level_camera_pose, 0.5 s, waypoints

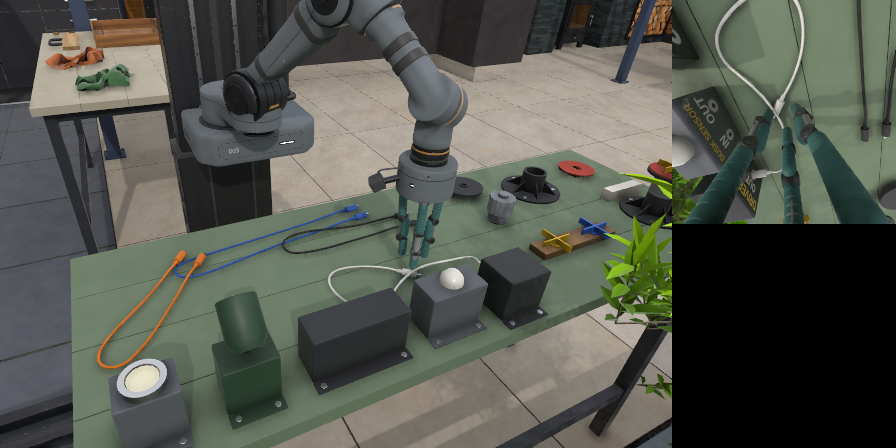R 169 524 703, 0 100 -1, -79 0 61, 34. Base. Camera 1391, 2 55 84, 100 -4 0
R542631426500600499421500561034 B500500500

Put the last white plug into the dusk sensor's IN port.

R535635426500600500421500561034
